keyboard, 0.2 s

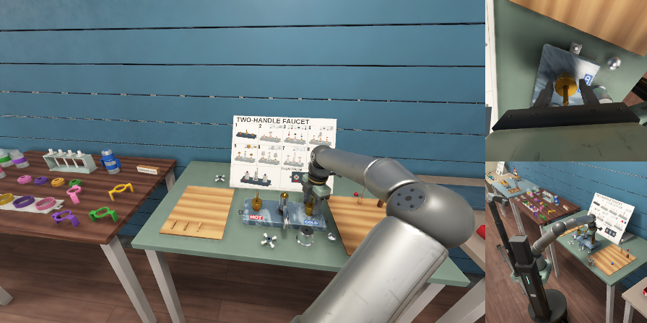R 270 525 574, 0 100 0, 29 0 -96, 51. Base. Camera 595, 0 49 87, 100 0 0

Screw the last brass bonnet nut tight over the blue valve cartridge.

> f1 q24
